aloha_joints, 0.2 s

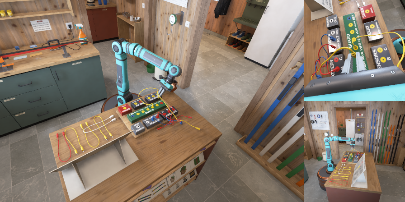R joints -42 -4 102 -33 95 -68, 520 246 161, 20 -55 -81, -94 -35 0, 11. Base. Camera 1442 -65 979, -71 20 -67, 23 97 4
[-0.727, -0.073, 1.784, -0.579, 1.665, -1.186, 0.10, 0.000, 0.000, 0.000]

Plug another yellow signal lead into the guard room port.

[-0.760, -0.065, 1.866, -0.669, 1.641, -1.128, 0.00, 0.000, 0.000, 0.000]
